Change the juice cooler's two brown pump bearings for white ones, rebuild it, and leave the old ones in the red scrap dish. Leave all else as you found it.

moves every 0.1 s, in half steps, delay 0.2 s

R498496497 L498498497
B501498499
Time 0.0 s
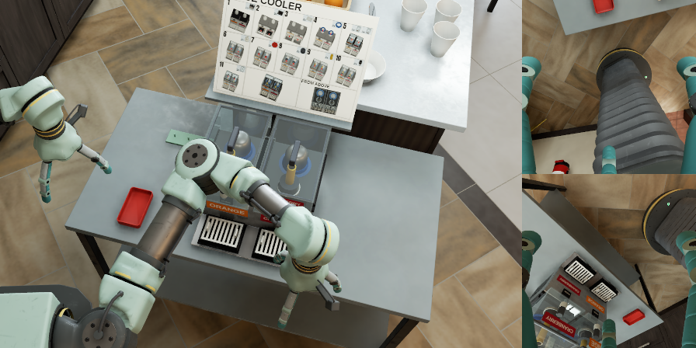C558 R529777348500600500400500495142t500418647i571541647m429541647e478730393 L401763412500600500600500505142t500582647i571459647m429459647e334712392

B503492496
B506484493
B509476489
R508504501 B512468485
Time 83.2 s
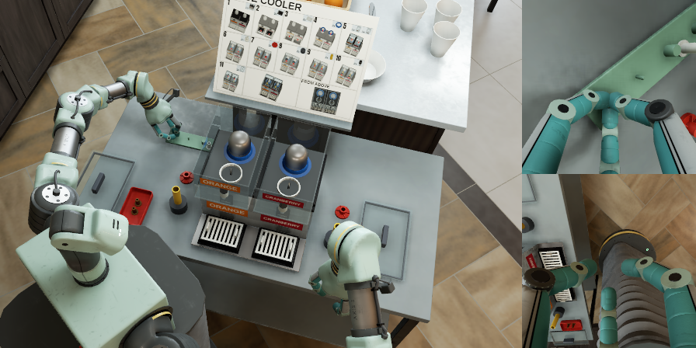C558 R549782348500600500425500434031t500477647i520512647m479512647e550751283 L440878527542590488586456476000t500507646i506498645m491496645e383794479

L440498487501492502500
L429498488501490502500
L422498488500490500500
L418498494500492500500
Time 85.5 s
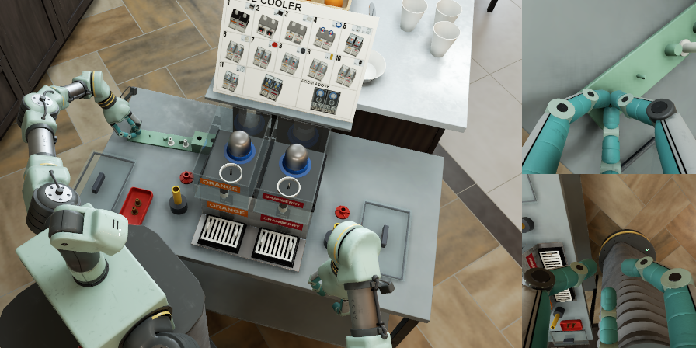C558 R549782348500600500425500434031t500477647i520512647m479512647e550751283 L406878528543590491588456482003t500510647i508498646m489497646e361791474

Lt500511500i512491501m487489501
Li512491501m487489501
Li510492502m490491502
Lm492492502
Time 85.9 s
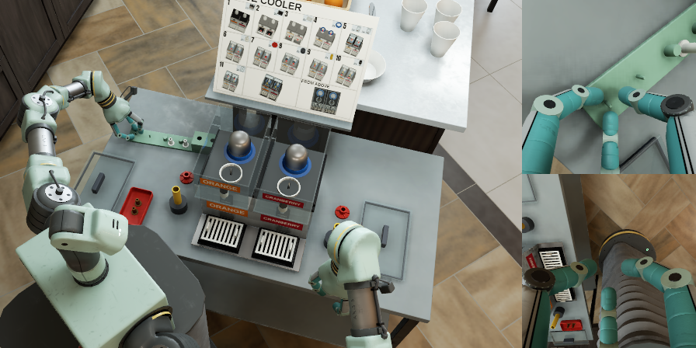C558 R549782348500600499425500434031t500477647i520512647m479512647e550751283 L406878528543590491588456482021t500520646i515493645m482492645e361791474

Li506494502m494493503
L498498497
L498488497
L498474497i503496502m496495503
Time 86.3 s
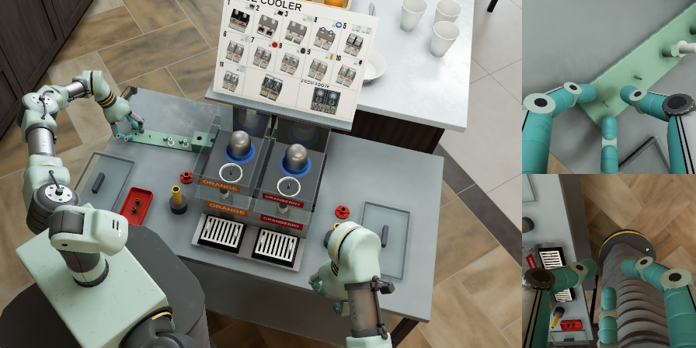C558 R549782347500600500425500434031t500477647i520512647m479512647e550751283 L406877528543590491588456482033t500522646i521488646m477487645e361790474

L502454496i501498502m497496503
L511434494i497502500m502500501
L533418488502500506500i496504499m507505499
L560412480504500515500i496504499m507506498
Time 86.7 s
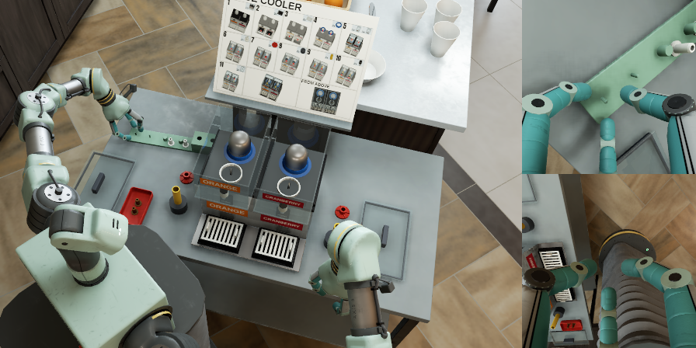C558 R549782348500600499425500434031t500477647i520512647m479512647e550751283 L406873528543590491588456482040t500522646i524484648m473482648e359789474

L595428474505500526500
L622450469506500535500m503503499
L639472466507500540500e600480538
L647486466511500542500
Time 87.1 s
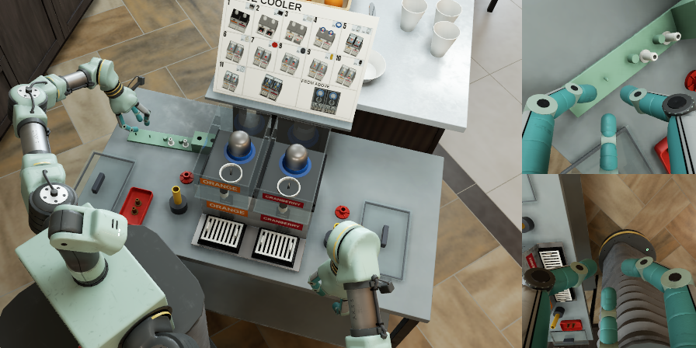C558 R549782348500600500425500434031t500477647i520512647m479512647e550751283 L415862525535593493591464482030t500522646i520488647m479488647e357782474

L645492464511498542500
L638494465510498540500
L617494470508498534500
L592494476506498525500
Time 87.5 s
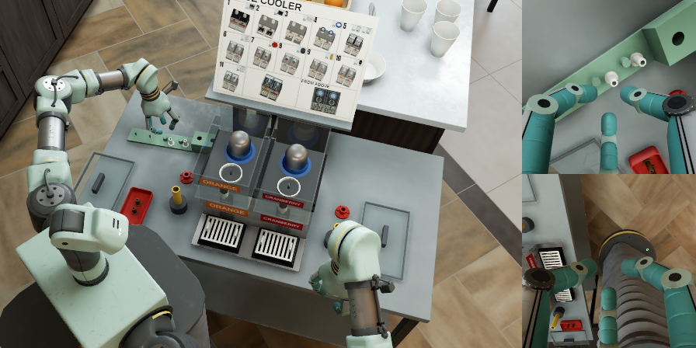C558 R549782348500600499425500434031t500477647i520512647m479512647e550751283 L437860520515599497597485481029t500522646i520489647m481489646e372780480

L558496484505500516500
L530496490
hold
hold
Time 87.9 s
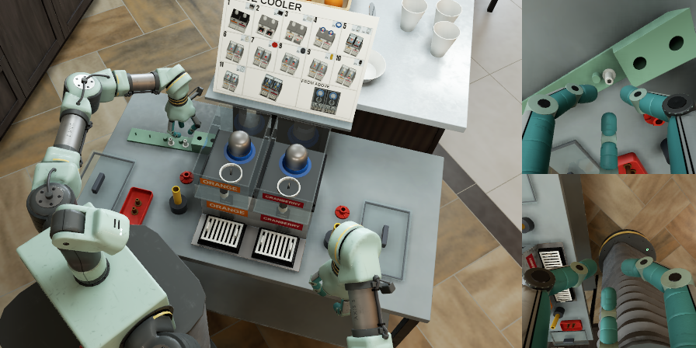C558 R549782348500600500425500434031t500477647i520512647m479512647e550751283 L450860517501600500598499481029t500522646i520489647m481489646e391779482

hold
hold
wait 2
L499498498
hold
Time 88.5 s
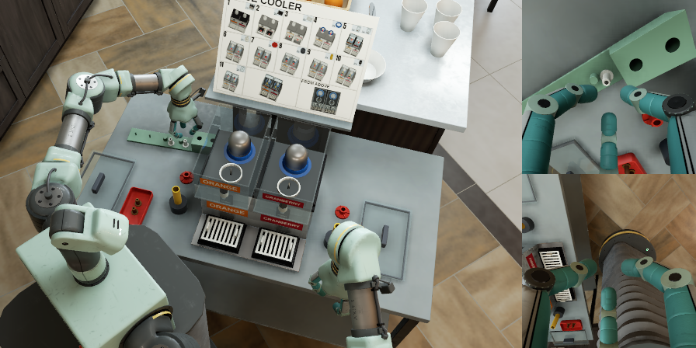C558 R549782348500600500425500434031t500477647i520512647m479512647e550751283 L451860517500600500598500481029t500522646i520489647m481489646e393779482

hold
Lt500491500
Lt500482495
Lt500476486
Lt500475483
Lt500478480
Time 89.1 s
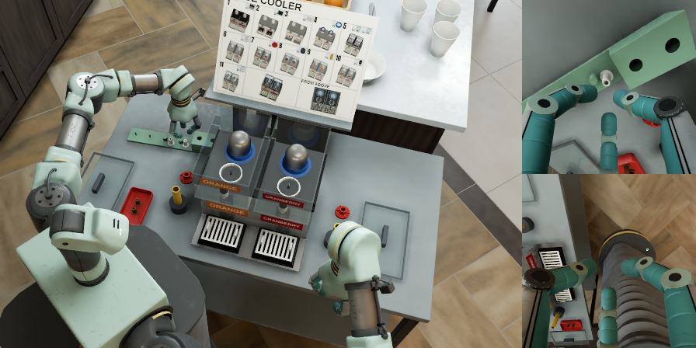C558 R549782348500600500425500434031t500477647i520512647m479512647e550751283 L451860517500600500598500481020t500509644i520489647m481489646e393779482

Lt500483483
Lt500485484
Lt500488481
Lt500492487
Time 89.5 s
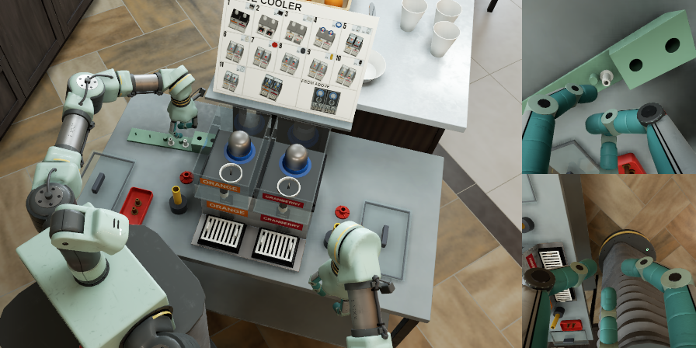C558 R549782348500600500425500434031t500477647i520512647m479512647e550751283 L451860517500600500598500481026t500482620i520489647m481489646e393779482

Lt500497493
Lt500499495
Lt500500496
Lt500500496
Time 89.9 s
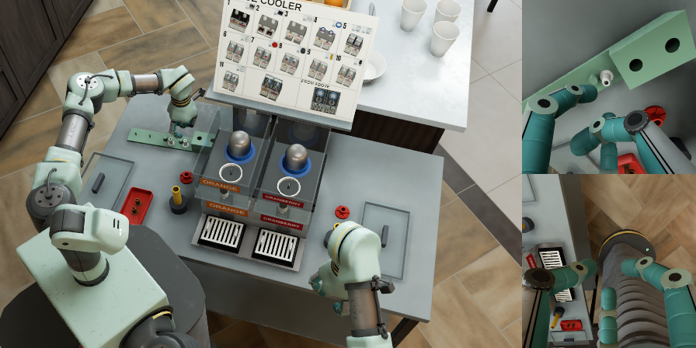C558 R549782348500600500425500434031t500477647i520512647m479512647e550751283 L451860517500600500598500481033t500472605i520489647m481489646e393779482

hold
L499502498t500501499
L500518497500498500500t500501499
L503536498500496500500t500500499
L504546499
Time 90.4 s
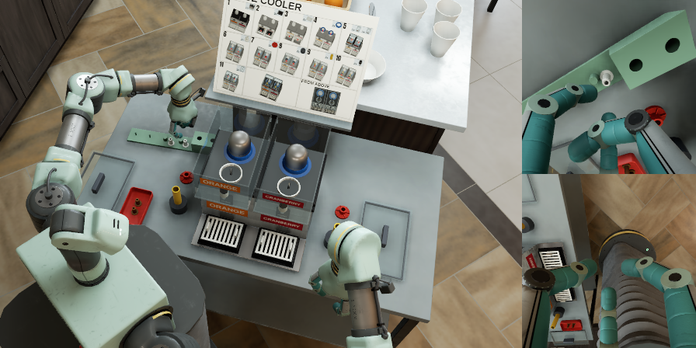C558 R549782348500600500425500434031t500477647i520512647m479512647e550751283 L451860517500600500598500481032t500472601i520489647m481489646e393779482

L504550499t500499501
L502546499
L500542497t500499502
L499540496
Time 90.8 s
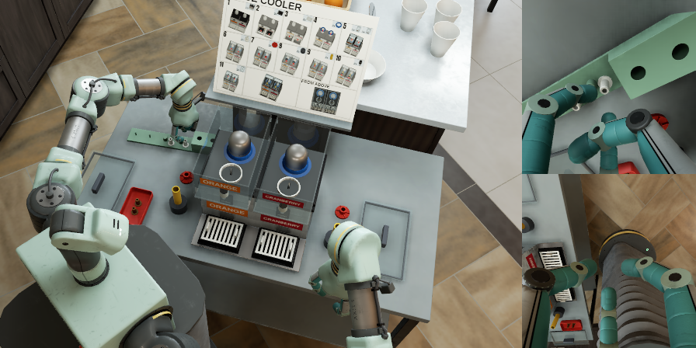C558 R549782348500600500425500434031t500477647i520512647m479512647e550751283 L452866517500600500598500482033t500472600i520489647m481489646e395782482

L499536498t500500501
L498526497
hold
Lt500500499
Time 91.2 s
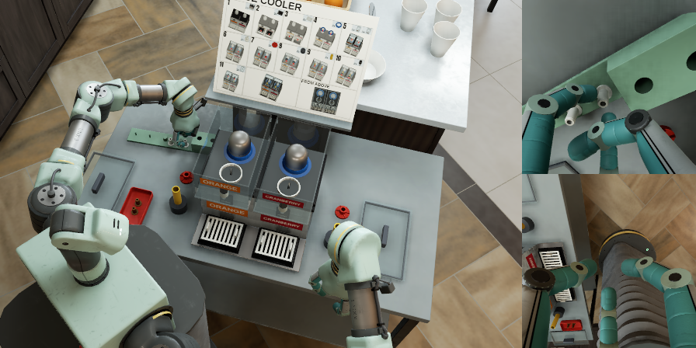C558 R549782348500600500425500434031t500477647i520512647m479512647e550751283 L452873517500600500598500482033t500471602i520489647m481489646e397786481

Lt500501500
Lt500500501
Lt500500501
Li497501500m503502500
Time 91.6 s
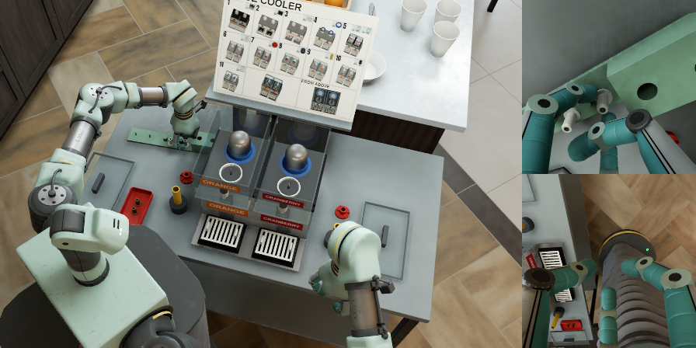C558 R549782348500600500425500434031t500477647i520512647m479512647e550751283 L452875517500600500598500482033t500472602i520489647m481489646e398787481

hold
Lt500500499i497501500
Li498502500m503501500
Li498502500m503501500
Lt500500501i498502500m503501500
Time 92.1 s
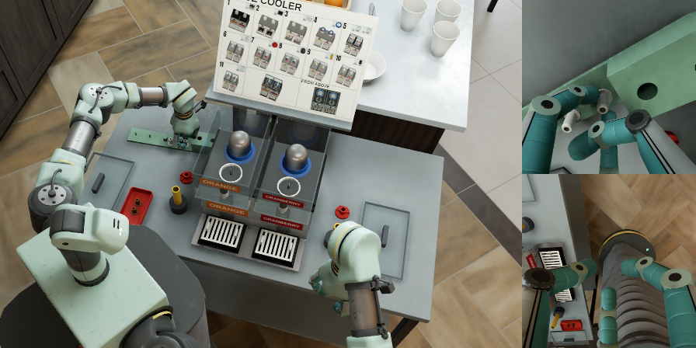C558 R549782348500600500425500434031t500477647i520512647m479512647e550751283 L452875517500600500598500482029t500472602i517490647m483490646e398787481

Lt500500501i497501500m502502500
Li497501500m502502500
Li497501500m502502500
Lt500500499i497502500m503501500
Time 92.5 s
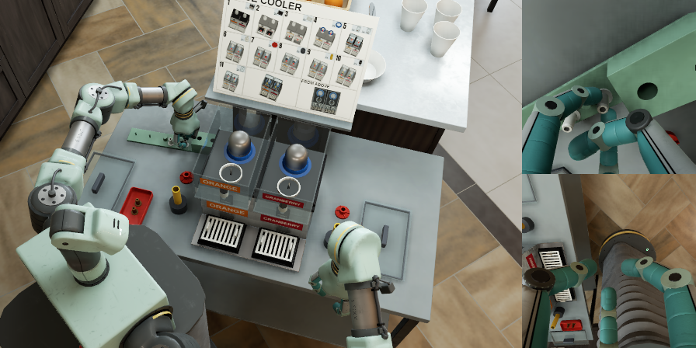C558 R549782348500600500425500434031t500477647i520512647m479512647e550751283 L452875517500600500598500482025t500472603i514492647m486492647e398787481

hold
Lm503500500
Lt500500501i497502500m503500500
Li496501500m504500500
Li495501499
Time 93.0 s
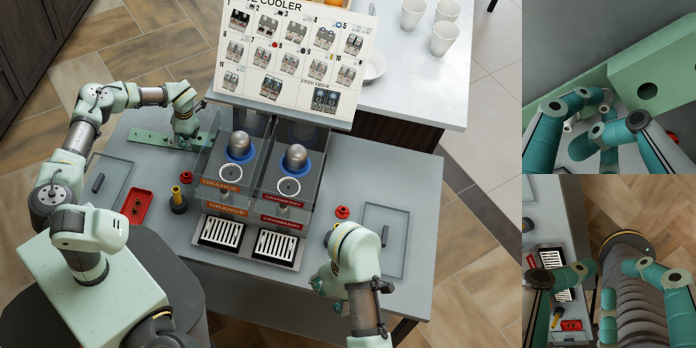C558 R549782348500600500425500434031t500477647i520512647m479512647e550751283 L452875517500600500598500482023t500472602i513493648m487493647e398787481

Lt500500499i494501497m506500498
hold
L499496498
L499484498i493501497m506500497
L499466498m506500498
L498438497
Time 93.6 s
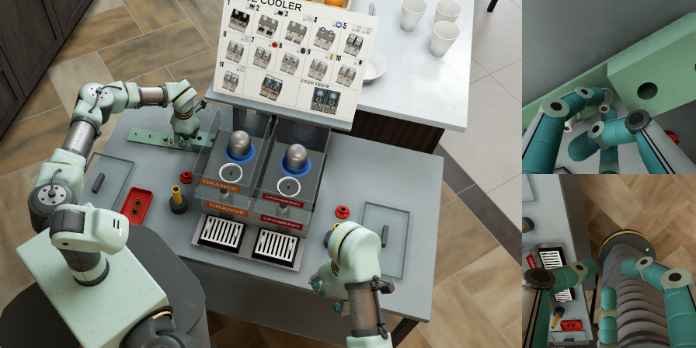C558 R549782348500600500425500434031t500477647i520512647m479512647e550751283 L452875517500600500598500482022t500472602i513493648m488493648e398787481

L497410492
L492384483500496500500
L487366472500492500500
L480358460500488500500
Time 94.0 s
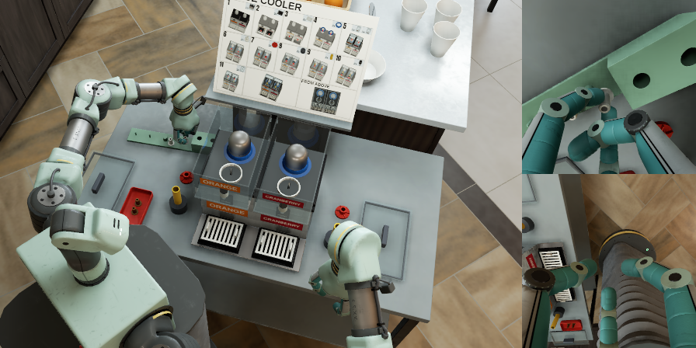C558 R549782348500600499425500434031t500477647i520512647m479512647e550751283 L452868517500600500598500482022t500472602i512493648m488493648e395783482

L476358448500486500500
L473360440500484500500
L472360436498482501500
L471360434498482501500
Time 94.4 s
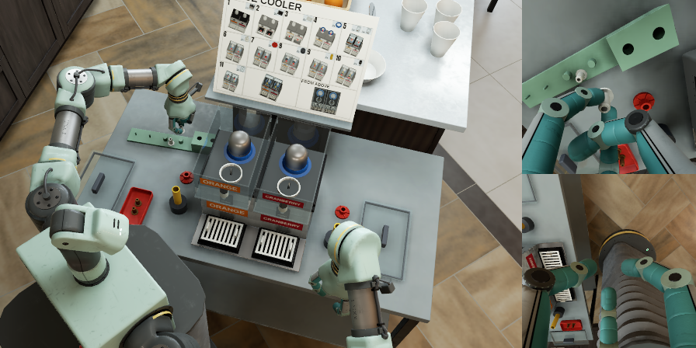C558 R549782348500600500425500434031t500477647i520512647m479512647e550751283 L450848512501600501599500487022t500472602i512493648m488493648e387772482

L470362433498482501500
L470362433498482501500
L472362431498480501500
L476362431498480501500
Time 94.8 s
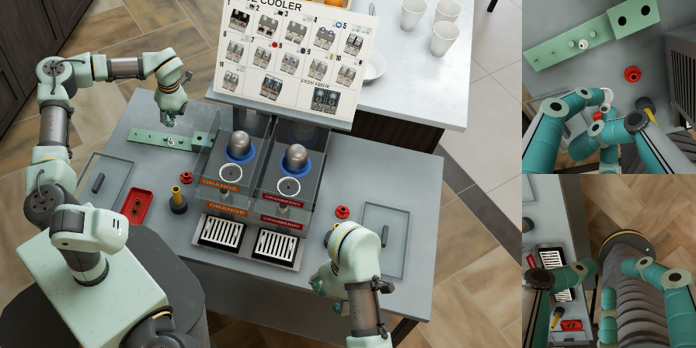C558 R549782348500600500425500434031t500477647i520512647m479512647e550751283 L446827503500600501600500496022t500472602i512493648m488493648e378763481

L484364428498480501500
L503368423498478501500
L525376419500478500500
L556394418500476500500
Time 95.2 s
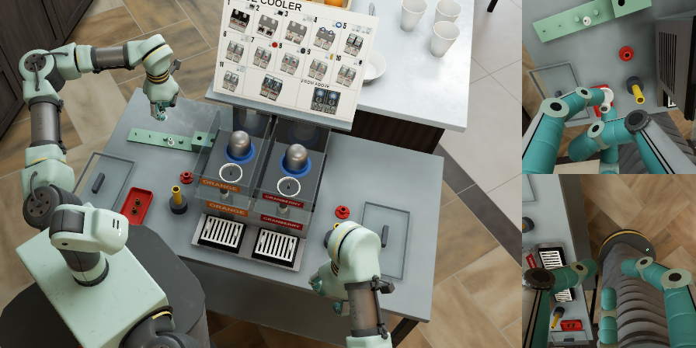C558 R549782348500600500425500434031t500477647i520512647m479512647e550751283 L442807492500600501600500507022t500472602i512493648m488493648e372755478

L584414418500476500500
L607440423498476501500
L625462430498478501500
L634480435498480501500
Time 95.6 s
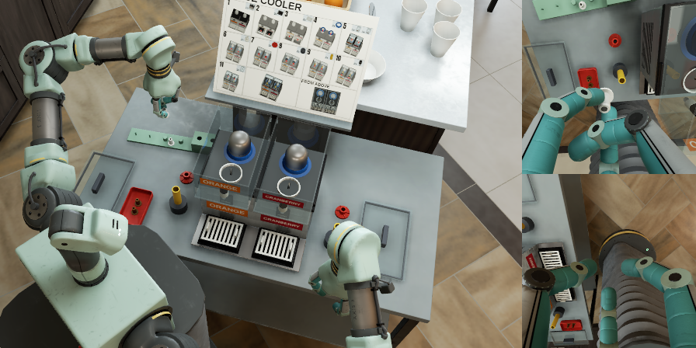C558 R549782348500600500425500434031t500477647i520512647m479512647e550751283 L446791482501600501598499517022t500472602i512493648m488493648e379746478

L639490439500482500500
L640496441499482498500
L640498441500482497500
L640498441500482497500
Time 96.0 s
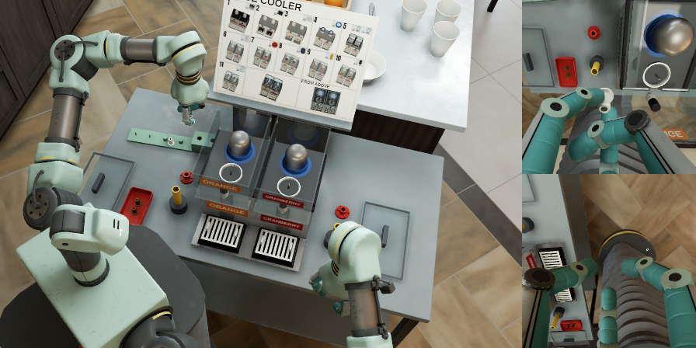C558 R549782348500600499425500434031t500477647i520512647m479512647e550751283 L468785470499600500595500530022t500472602i512493648m488493648e399741477

L641498442500482497500
L640498444500482500500
L640498444500482500500
L640498444502482499500
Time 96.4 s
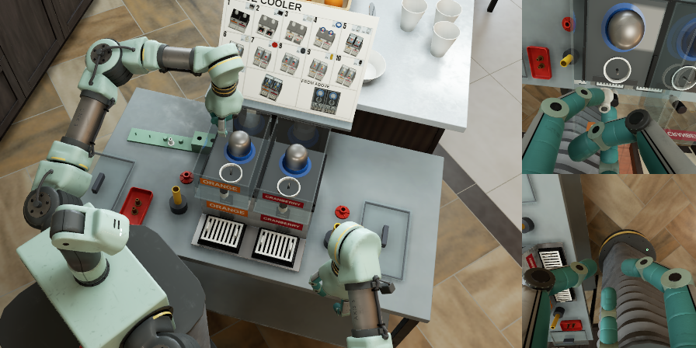C558 R549782347500600500425500434031t500477647i520512647m479512647e550751283 L489785462500600500592500539022t500472602i512493648m488493648e421740472

L638500445500482497500
L635510444500480497500
L629526446500480497500
L608558455502484499500
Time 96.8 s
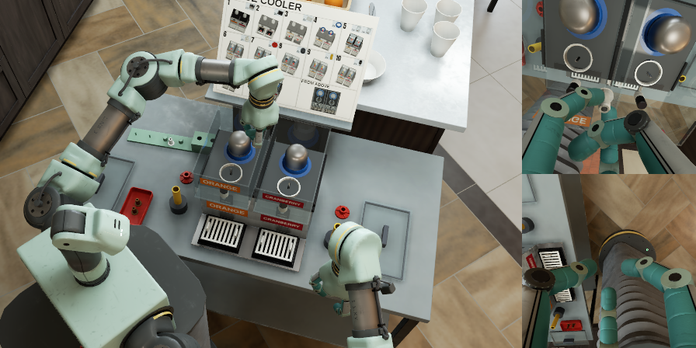C558 R549782347500600500425500434031t500477647i520512647m479512647e550751283 L511785453499600500588501547022t500472602i512493648m488493648e442739461

L584590465
L550618480502494499500
L523630491
L506616498
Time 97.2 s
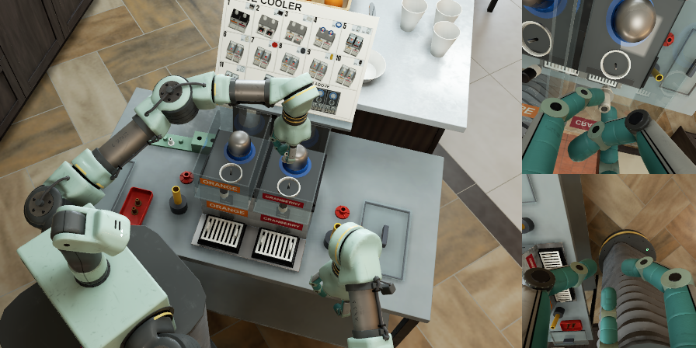C558 R549782347500600500425500434031t500477647i520512647m479512647e550751283 L530792445499600500583501555022t500472602i512493648m488493648e460744447

L499594498
L496558498
hold
hold
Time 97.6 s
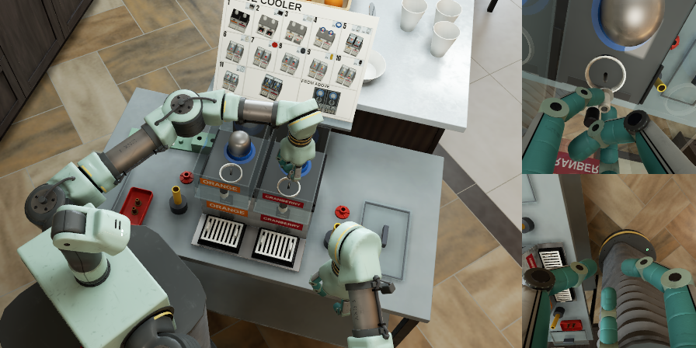C558 R549782348500600500425500434031t500477647i520512647m479512647e550751283 L533810445499600501583500556022t500472602i512493648m488493648e463755448

hold
hold
L496498501
hold
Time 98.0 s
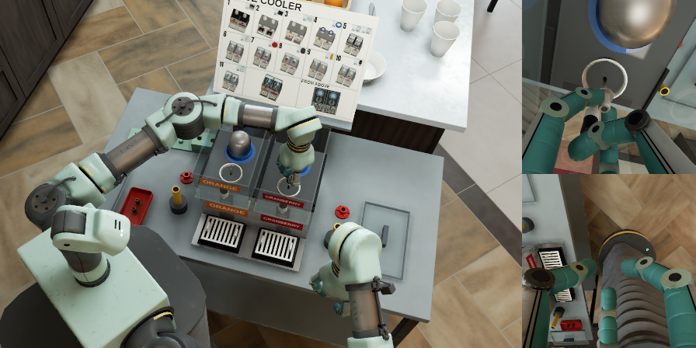C558 R549782347500600500425500434031t500477647i520512647m479512647e550751283 L533814444500600501583500556022t500472602i512493648m488493648e462758449

hold
L494498499
L493498500
hold
hold
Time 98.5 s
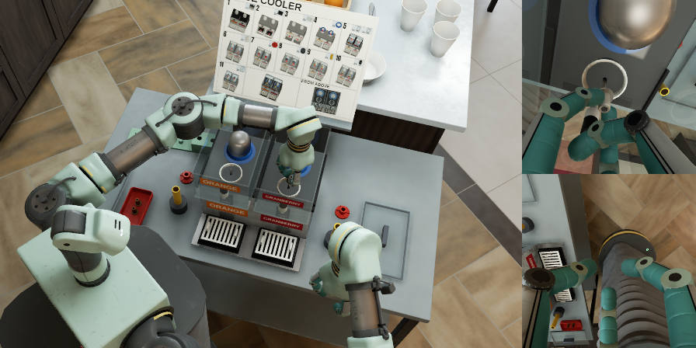C558 R549782347500600500425500434031t500477647i520512647m479512647e550751283 L533814444500600501583500556022t500472602i512493648m488493648e462758449

hold
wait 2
L495500504495500496500
L495502506492500496500
L494506509492500496500
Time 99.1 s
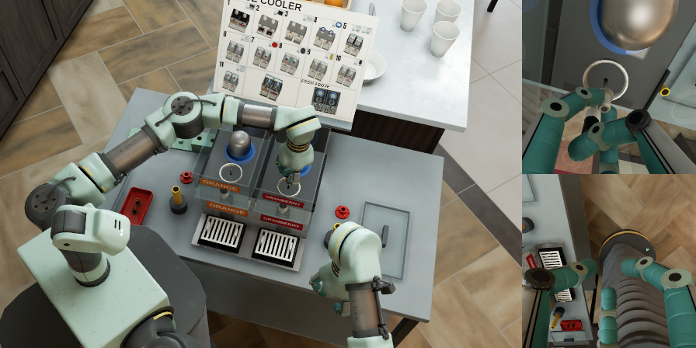C558 R549782347500600500425500434031t500477647i520512647m479512647e550751283 L533815445500600501583500556022t500472602i512493648m488493648e462758449

L495508506
L495510504
L497510500
L496514498
